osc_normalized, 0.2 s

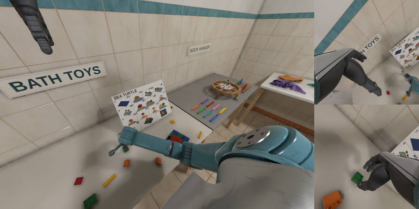R 502 -121 56, -1 0 -100, 100 -7 -1, 45, tips 15 17 124, 24 77 126, 6 76 125. L 472 -32 598, 0 0 -100, -100 0 0, 96, tips 15 12 123, 21 -106 124, 4 -106 125. Base. Camera 110 -55 635, 61 -50 -62, -63 -77 0

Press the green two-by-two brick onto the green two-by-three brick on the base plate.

[0.004, 0.000, -0.121, 0.004, -0.015, -0.011, 0.06, 0.000, 0.000, 0.000, 0.000, 0.000, 0.000, 0.000, 0.000, 0.000, 0.000, 0.000, 0.000, 0.000, 0.000, 0.000, -1.00, 0.000, 0.000, 0.000, 0.000, 0.000, 0.000, 0.000, 0.000, 0.000, 0.000, 0.000, 0.000]
